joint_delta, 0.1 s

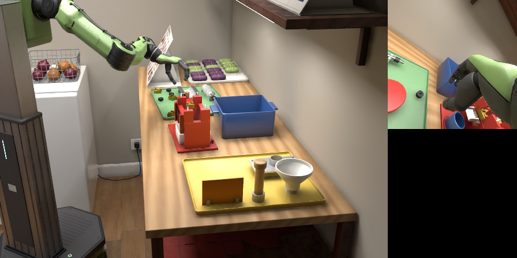R joints -15 61 116 -96 86, 377 -543 177, 0 -38 -92, 36 -86 36, 40, tips 15 19 125, 21 74 125, 4 74 126, -12 75 122. Torso joints 830. Base. Camera -1261 -1454 763, 81 42 -40, 45 -89 -1

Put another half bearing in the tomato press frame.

R541459509389492501t500500500i500500500m500500500r500500499 B500500500
